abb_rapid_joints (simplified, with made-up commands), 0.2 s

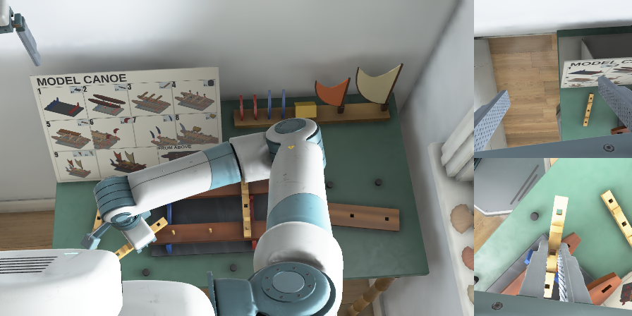R joints 53 17 -98 115 50 -89 -20, 373 3 114, 0 0 -100, 86 51 0, 15. L joints 74 30 -67 78 73 -101 44, 711 219 359, 0 0 -100, 0 -100 0, 128. Torso joints 900. Base. Camera -23 -158 1362, 41 -6 -91, -15 -99 0
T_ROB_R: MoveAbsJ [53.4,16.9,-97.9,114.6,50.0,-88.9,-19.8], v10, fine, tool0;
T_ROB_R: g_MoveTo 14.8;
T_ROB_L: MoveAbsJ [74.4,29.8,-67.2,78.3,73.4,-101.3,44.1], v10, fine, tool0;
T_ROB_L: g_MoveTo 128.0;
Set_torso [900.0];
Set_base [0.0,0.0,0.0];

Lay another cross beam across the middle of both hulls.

T_ROB_R: MoveAbsJ [59.3,25.3,-101.9,118.0,53.0,-82.6,-42.5], v300, fine, tool0;
T_ROB_R: g_MoveTo 0.0;
Set_base [0.0,0.1,0.0];
